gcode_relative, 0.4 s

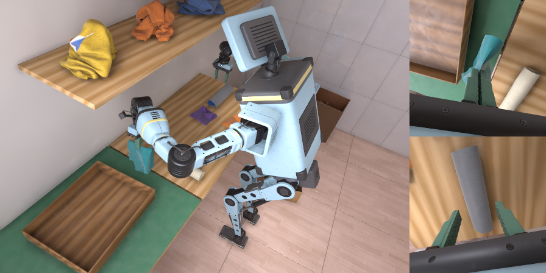R 491 -328 163, 0 0 -100, 100 1 0, 59. L 485 470 214, 0 18 -98, 5 -98 -18, 2. Base. Camera -139 1115 1149, 31 -65 -69, -85 -51 10

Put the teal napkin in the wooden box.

T2 G91 G1 X-16.3 Y63.9 Z3.7 A1.6 B-0.5 C0.9 S5.5
